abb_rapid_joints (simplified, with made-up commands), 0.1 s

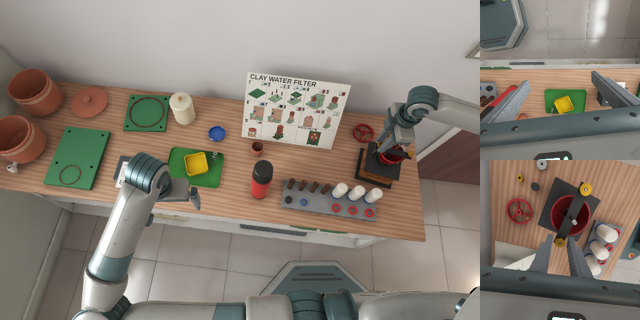R joints 91 31 -88 100 91 -92 163, 606 -126 883, 0 0 -100, -100 6 0, 30. L joints -31 84 58 119 99 -116 27, 363 563 994, 0 0 -100, 0 100 0, 128. Torso joints 610. Base. Camera 140 375 1827, 40 0 -92, -1 -100 0
T_ROB_R: MoveAbsJ [90.5,30.8,-87.9,100.2,90.9,-92.3,162.9], v10, fine, tool0;
T_ROB_R: g_MoveTo 30.0;
T_ROB_L: MoveAbsJ [-31.2,84.3,58.3,118.9,99.2,-115.8,26.9], v10, fine, tool0;
T_ROB_L: g_MoveTo 128.0;
Set_torso [609.6];
Set_base [0.0,0.0,0.0];

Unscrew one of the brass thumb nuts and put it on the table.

T_ROB_R: MoveAbsJ [90.5,30.8,-87.9,100.1,90.9,-92.4,162.9], v10, fine, tool0;
T_ROB_R: g_MoveTo 0.0;
Set_base [0.0,0.1,0.0];
